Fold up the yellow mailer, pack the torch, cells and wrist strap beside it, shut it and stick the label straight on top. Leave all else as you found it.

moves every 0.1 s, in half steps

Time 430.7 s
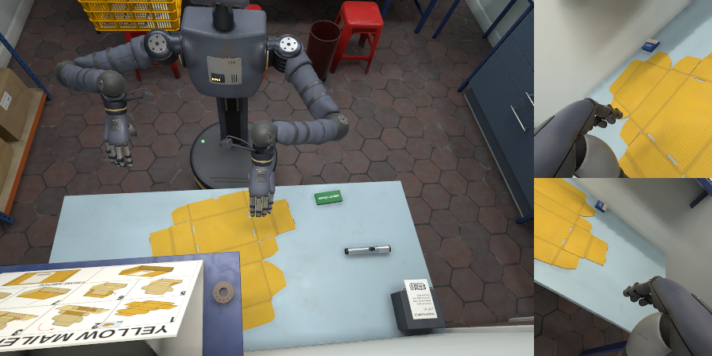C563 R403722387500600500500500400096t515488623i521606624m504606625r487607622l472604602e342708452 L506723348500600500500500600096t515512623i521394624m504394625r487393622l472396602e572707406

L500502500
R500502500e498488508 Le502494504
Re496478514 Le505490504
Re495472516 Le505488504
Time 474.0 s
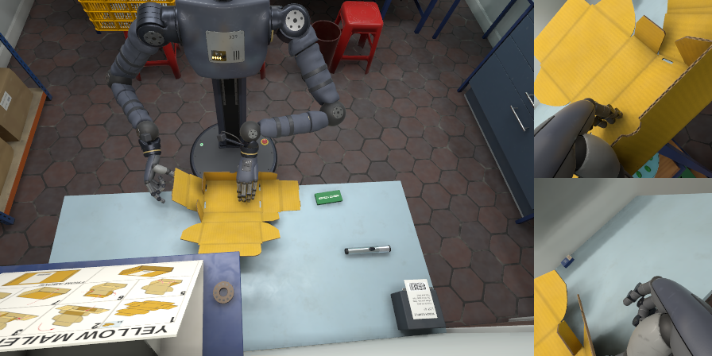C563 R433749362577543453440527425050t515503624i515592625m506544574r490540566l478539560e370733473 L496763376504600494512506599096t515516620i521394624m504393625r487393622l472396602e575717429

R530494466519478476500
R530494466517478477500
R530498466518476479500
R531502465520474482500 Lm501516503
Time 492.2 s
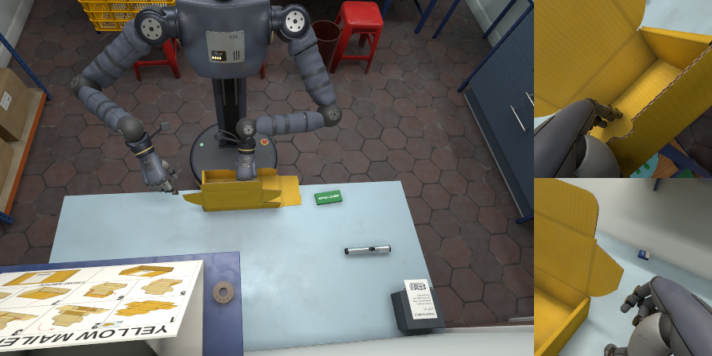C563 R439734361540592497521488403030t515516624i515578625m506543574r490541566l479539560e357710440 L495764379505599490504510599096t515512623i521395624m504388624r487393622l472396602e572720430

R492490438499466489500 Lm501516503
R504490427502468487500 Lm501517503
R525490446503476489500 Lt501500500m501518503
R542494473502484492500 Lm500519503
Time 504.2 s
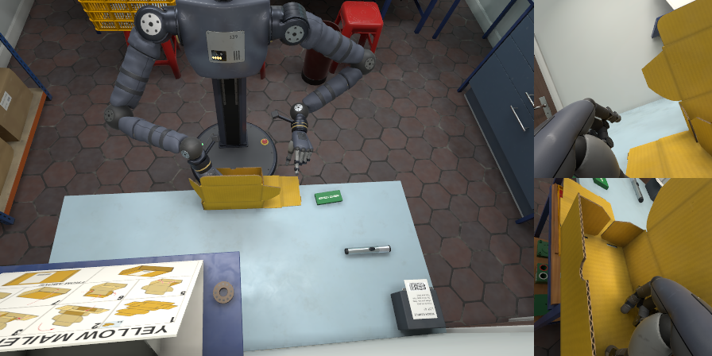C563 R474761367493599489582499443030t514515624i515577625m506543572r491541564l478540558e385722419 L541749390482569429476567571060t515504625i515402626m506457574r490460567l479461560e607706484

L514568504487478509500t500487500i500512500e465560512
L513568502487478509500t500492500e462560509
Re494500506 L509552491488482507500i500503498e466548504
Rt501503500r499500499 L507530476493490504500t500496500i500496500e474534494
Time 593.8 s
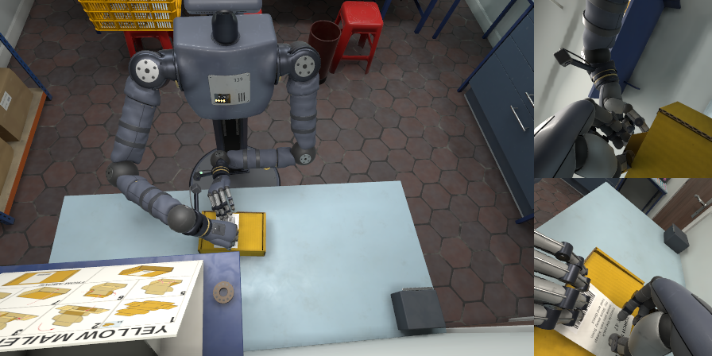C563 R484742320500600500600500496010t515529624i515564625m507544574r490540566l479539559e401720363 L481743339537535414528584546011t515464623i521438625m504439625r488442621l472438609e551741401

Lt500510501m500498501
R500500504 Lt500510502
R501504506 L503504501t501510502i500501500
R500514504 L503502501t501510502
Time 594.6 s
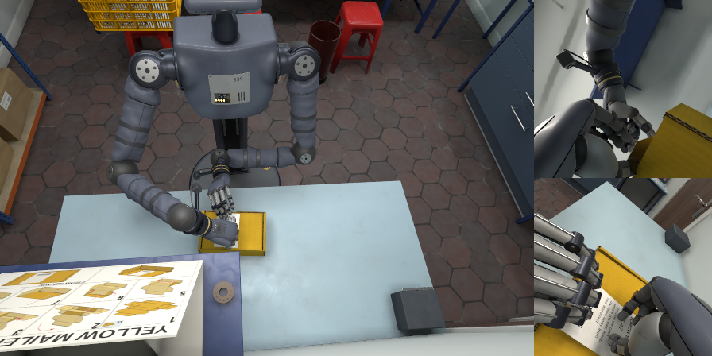C563 R484744321501600500600499496010t515529624i515564625m507544574r490540566l479539559e400721364 L481741339537535414528584546021t517475625i521438625m504438626r488437622l472436609e551741401

R498516501 Lt498502500
L502498504t497500500
L502500508t497499500
L501500515t496498500
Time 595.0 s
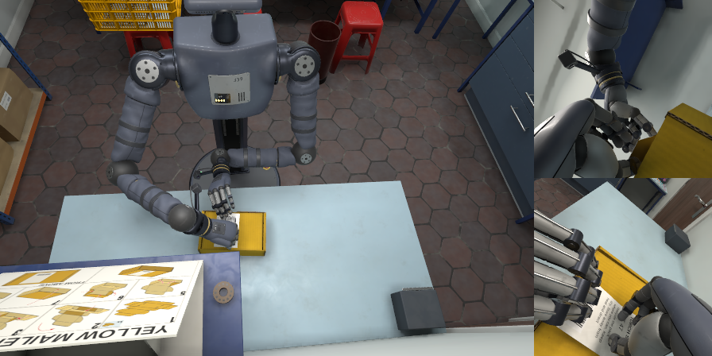C563 R484744321501600500600499496010t516529624i515564625m507544574r490540566l479539559e400721364 L482741340538535414528584546020t517474625i521438625m504438626r488437622l472436609e551741401

L501500522t495498500
Rt499501501 L499500523t499496499
L500500518t501496499
Ri499502501 L509498513
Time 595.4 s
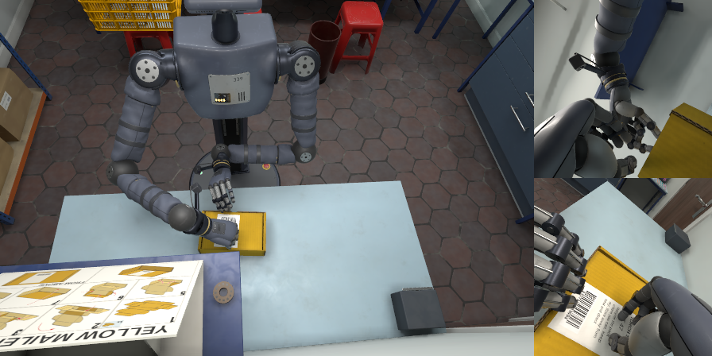C563 R484744321500600500600500496009t515530625i515564625m507544574r490540566l479539559e400721364 L482740345537535414528584546017t514470624i521438625m504438626r488437622l472436609e551742403

L522494511
Rt499499500 L538488507e537492501
L547484502e546488498
L533490498
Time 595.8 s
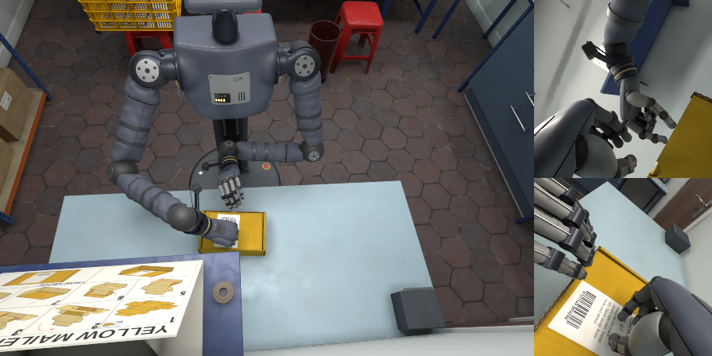C563 R484744321500600500600500496009t515529625i515563626m507544574r490540566l479539559e400721364 L490737346537535414528584546016t515469624i521438625m504438626r488437622l472436609e559741404

L512498498
hold
hold
hold
Rt499499500
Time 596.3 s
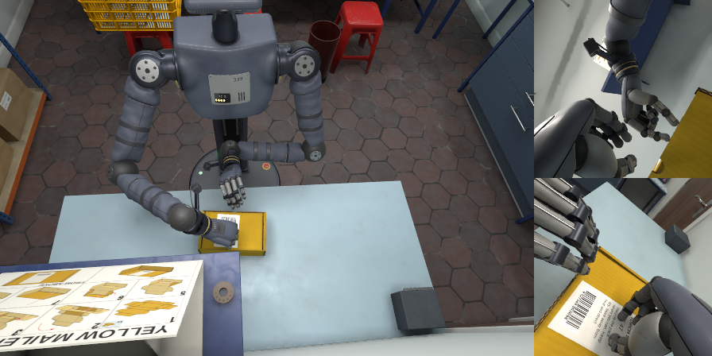C563 R484744321501600500600499496009t515530625i515564626m507544574r490540566l479539559e400721364 L490737346537535414528584546016t515469624i521438625m504438626r488437622l472436609e560740404

L501502497
Ri499503500 L500504496
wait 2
Rt499499500
hold
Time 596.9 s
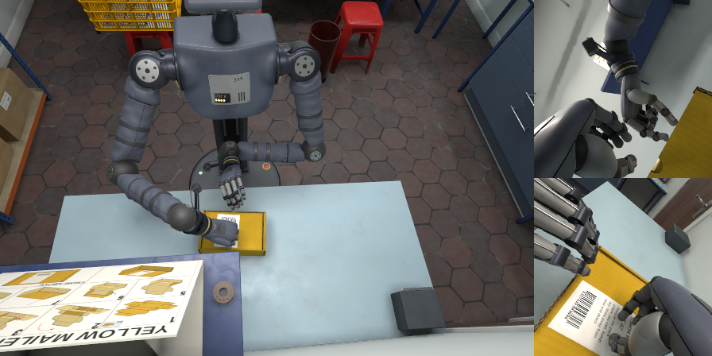C563 R484744321500600500600500496009t515530624i515564625m507544574r490540566l479539559e400721364 L490738346538535414528584546016t515469624i521438625m504438626r488437622l472436609e560740404

R500508500 L518492491
R498492501 L547480477
R500484513 L567472469
R502486533i500501500 L573466468e568464491
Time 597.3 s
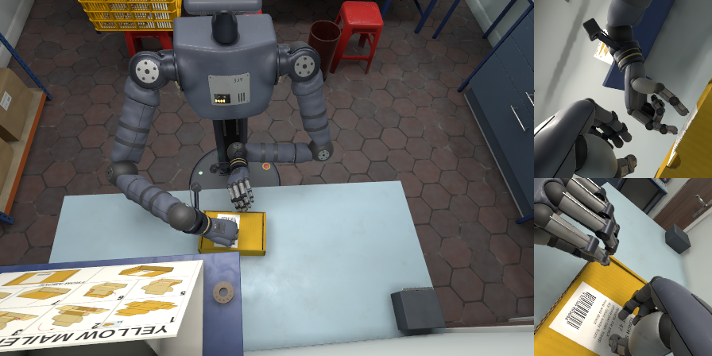C563 R484743322500600500600500496011t514529624i515566626m507544574r490540566l479539559e400721364 L499734342538535414528584547016t515469624i521438625m504438626r488437622l472436609e569737404

R500504538t501500500i500499500 L572466469e569460493
R499522523i500498500 L570466470e565458499
R499524507 L553476476e549468503
L526490489e523484501
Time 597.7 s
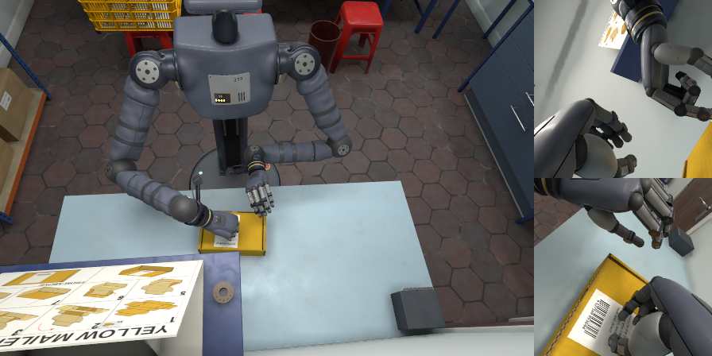C563 R484745328501600500600499496010t515529624i515564625m507544574r490540566l479539559e398723367 L513727336537535414528584546016t515469624i521438625m504438626r488437622l472436609e582729403

R498504501 L505498497
R497490504t500501500
R499482514
R500486530
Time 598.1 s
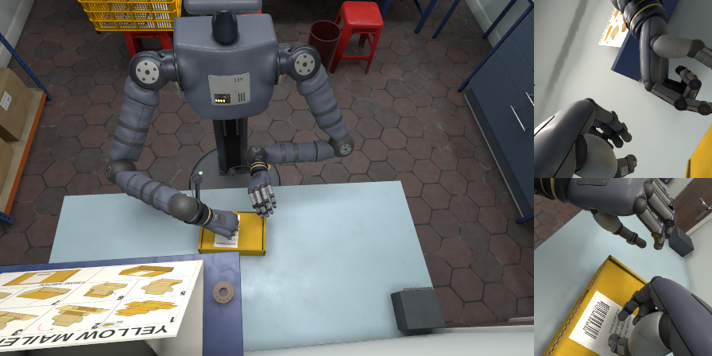C563 R484743329500600500600500496010t515529624i515564626m507544574r490540566l479539559e398722367 L514727335537535414528584546016t515469624i521438625m504438626r488437622l472436609e583728403

R501504531
R500524518
R500526504
hold
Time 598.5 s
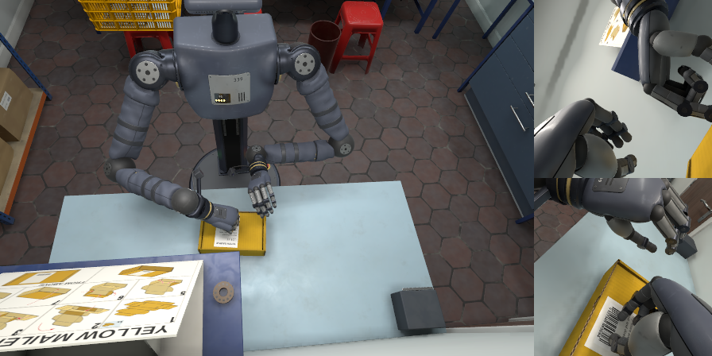C563 R484745333500600500600500496009t515529624i515564625m507544574r490540566l479539559e396724369 L514727335537535414528584546016t515469624i521438625m504438626r488437622l472436609e583728403

R499504503
R498488505i500501500
R499482514
R499486528
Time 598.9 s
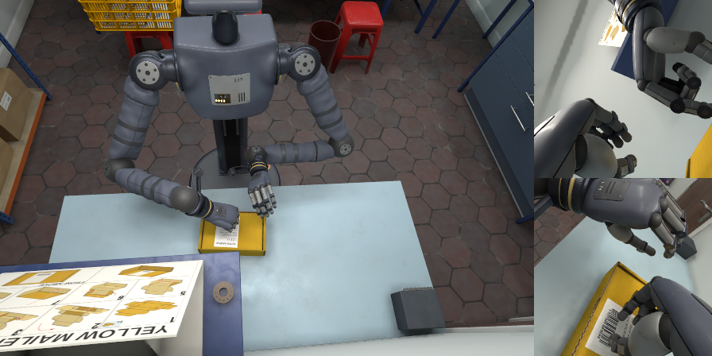C563 R484743335500600500600500496010t515529624i515564625m507544574r490540566l479539559e396724369 L514727335537535414528584546016t515469624i521438625m504438626r488437622l472436609e583728403

R501504531
R501524520
R501528506
hold
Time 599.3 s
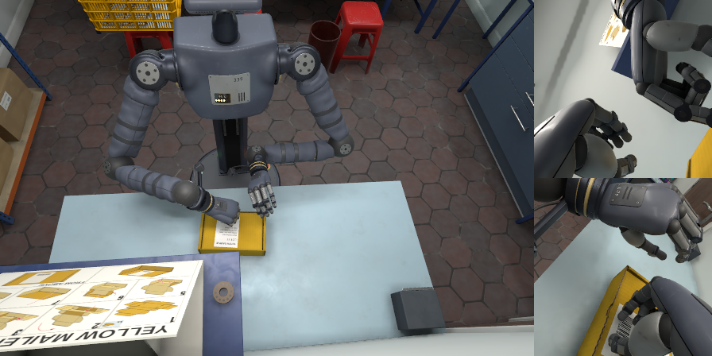C563 R484745339500600500600500496010t515529624i515564625m507544574r490540566l479539559e395725371 L514727335537535414528584546016t515469624i521438625m504438626r488437622l472436609e583728403

hold
hold
R497484499t500490500i500511500 L513494486t500508500i500491500m500491500r500491500l501491500
R493458499500502500500t500482500i500519500 L524488476t500516500i500483500m500484500r500483500l500487501
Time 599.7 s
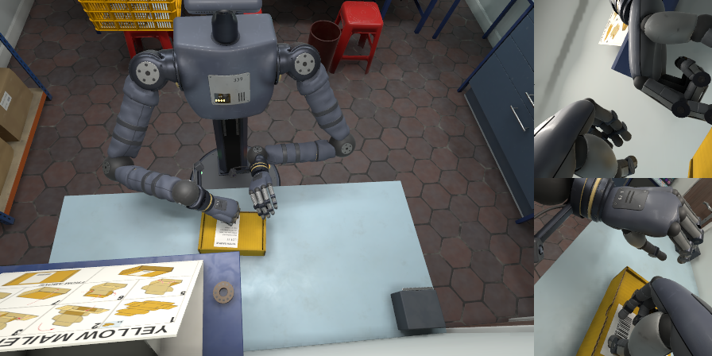C563 R484744340500600500600500496013t515527624i515566625m507544574r490540566l479539559e395725371 L515726334537535414528584546020t515471624i521436625m504436626r488435622l472434609e584727403

R474446498500506500500t500485500i500515500 L529482473l500487500
R450452500500512500500t500493500i500506500 L528482476i500491500m500491500l500490500
R423460500500520500500t500499500 L528482476
R404466499500524500500t500501500i500499500 L527482474
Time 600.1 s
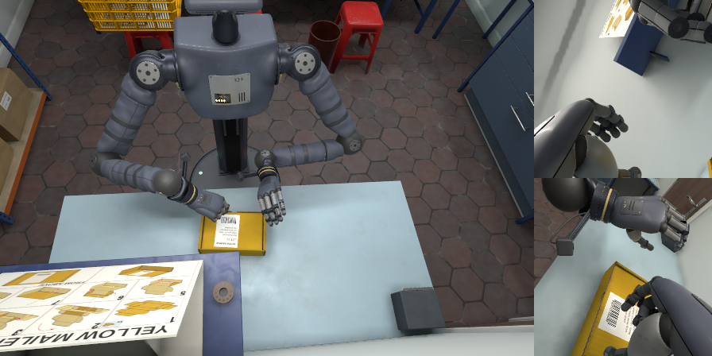C563 R471733339500600500599500484034t515513624i515580625m507544574r490540566l479539559e386720372 L522722328537535414528584546049t515485624i521421625m504421626r488421622l472418610e589723403

R400468499500524500500i500499500 L527482474
R402470498500524500500e422466553 L526484477
R402470498501524502500 L516490487
R409472499501522502500
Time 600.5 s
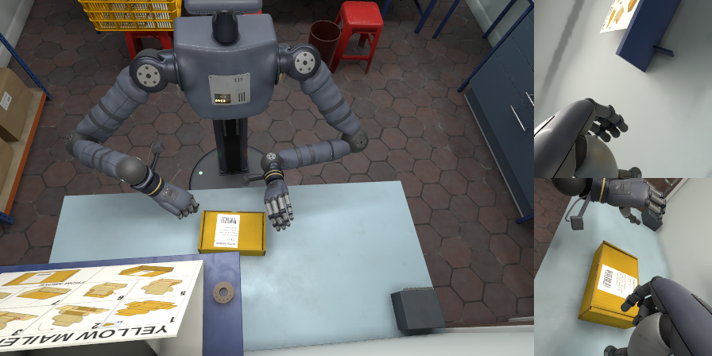C563 R451727339500600500595500468033t515514624i515580625m507544574r490540566l479539559e368712383 L526720324537535414528584546049t515485624i521421625m504421626r488420622l472418610e593719403

R444482501500514500500
R482494500 L500500500
hold
hold
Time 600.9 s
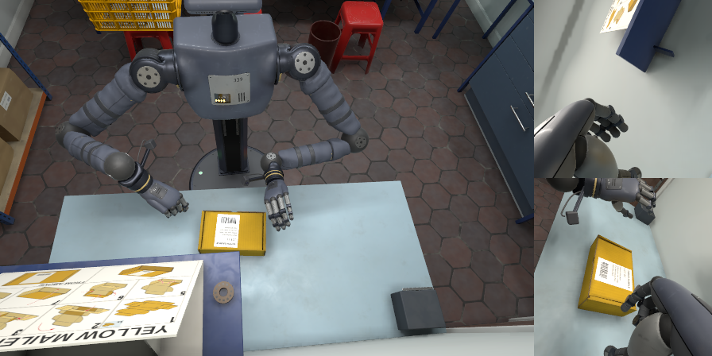C563 R444724339500600500593500463033t515514624i515580625m507544574r490540566l479539559e362707388 L527720324537535414528584546049t515485624i521421625m504421626r488420622l472418610e593719403

R500500500
R498500501
L497498504
R498502501
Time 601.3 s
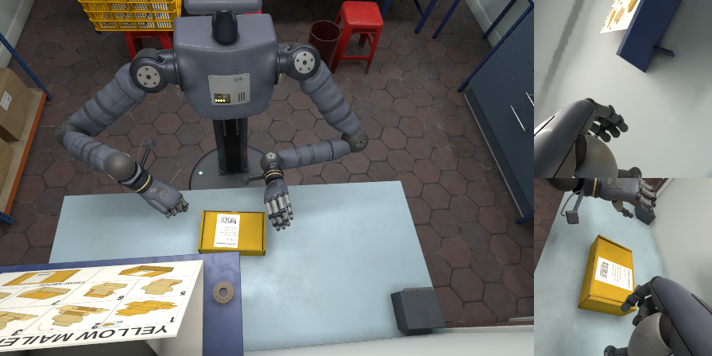C563 R444724339500600500593500463033t515514624i515580625m507544574r490540566l479539559e362707388 L526719324537535414528584546049t515485624i521421625m504421626r488420622l472418610e593719403

L499500503
hold
hold
hold
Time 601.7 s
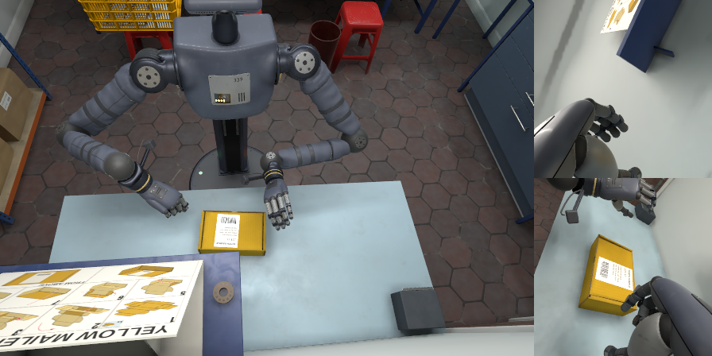C563 R444724339500600500593500463033t515514624i515580625m507544574r490540566l479539559e362707389 L526719324537535414528584546049t515485624i521421625m504421626r488420622l472418610e593719403

hold
hold
hold
hold
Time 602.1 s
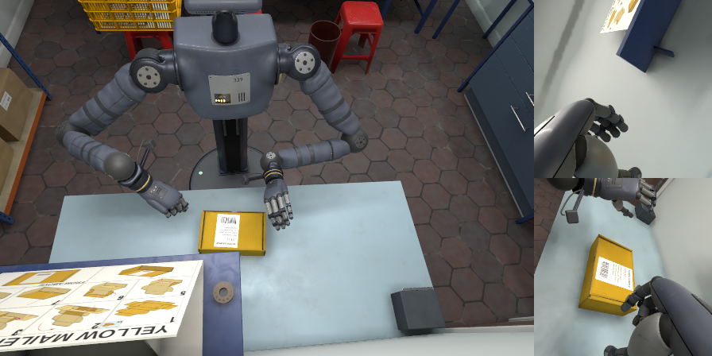C563 R444724339500600500593500463033t515514624i515580625m507544574r490540566l479539559e362707389 L526719324537535414528584546049t515485624i521421625m504421626r488420622l472418610e593719403

hold
hold
hold
hold
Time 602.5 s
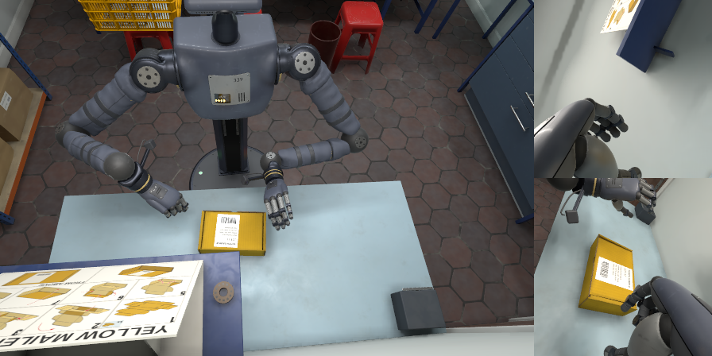C563 R444724339500600500593500463033t515514624i515580625m507544574r490540566l479539559e362707389 L526719324537535414528584546049t515485624i521421625m504421626r488420622l472418610e593719403

done
